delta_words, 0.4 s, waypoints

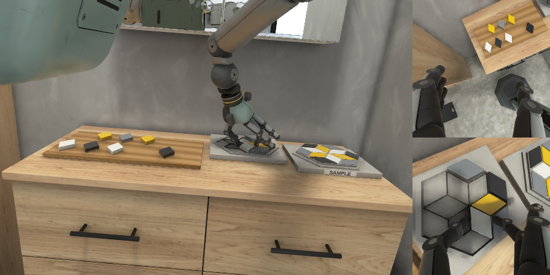R 149 269 865, 40 88 25, 83 -23 -52, 45, tips 0 -34 145, 23 91 139, 0 29 147, -23 88 139. L -485 -19 624, 13 90 41, 86 11 -50, 126, tips 0 76 145, 23 -74 147, 0 -74 147, -23 -74 147. Base. Camera 315, 2 29 96, 100 -7 0

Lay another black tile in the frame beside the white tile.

R left 11 up 20 near 4 tipaway 0 open 10t500496500i500505496m500505500r500507496 L right 0 B500500500
